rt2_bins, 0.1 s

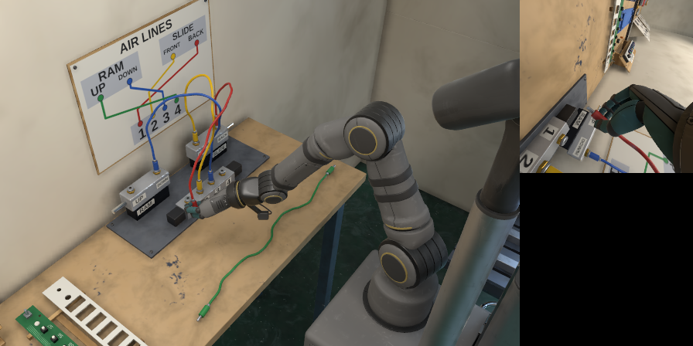R 564 89 961, 84 -13 -52, 17 98 4, 8, tips 13 29 104, 18 50 105, 4 50 105. Base. Camera -116 695 1900, 46 -57 -68, -78 -62 0

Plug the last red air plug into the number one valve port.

0 136 122 128 124 112 129 255 128 128 128 128 128 128 128 128 128 128 128 128
